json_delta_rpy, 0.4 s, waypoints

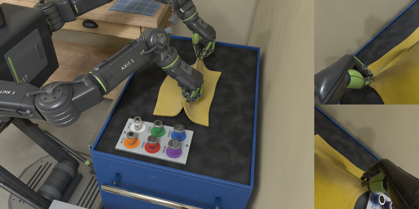R 619 63 1038, -1 0 -100, 99 10 -1, 0, tips 16 40 125, 24 53 126, 5 51 125, -10 43 56, -22 42 51. L 607 296 1038, -1 0 -100, -100 2 1, 0, tips 15 -38 126, 25 -49 125, 6 -50 126, -10 -43 56, -22 -42 51. Base. Camera 750 -621 1674, -23 68 -70, 95 32 0

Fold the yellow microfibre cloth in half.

{"right": {"position": {"x": 0.0, "y": 0.0, "z": 40.0}, "thumb": {"thumb_x": 4.1, "thumb_y": 38.6, "thumb_z": -20.4}, "index": {"index_x": -5.6, "index_y": -19.2, "index_z": -9.4}, "middle": {"middle_x": -0.4, "middle_y": -16.0, "middle_z": -9.7}, "ring": {"ring_x": -0.9, "ring_y": -0.5, "ring_z": 0.2}, "little": {"little_x": 0.6, "little_y": -0.8, "little_z": 0.3}}, "left": {"position": {"x": 0.0, "y": 0.0, "z": 40.0}, "thumb": {"thumb_x": 4.3, "thumb_y": -39.7, "thumb_z": -20.6}, "index": {"index_x": -7.6, "index_y": 17.7, "index_z": -8.9}, "middle": {"middle_x": -1.5, "middle_y": 16.6, "middle_z": -10.1}, "ring": {"ring_x": -0.3, "ring_y": 0.3, "ring_z": 0.6}, "little": {"little_x": 0.3, "little_y": 0.0, "little_z": 0.0}}, "base": {"forward": 0.0, "left": -0.7, "turn_left": 0.0}}
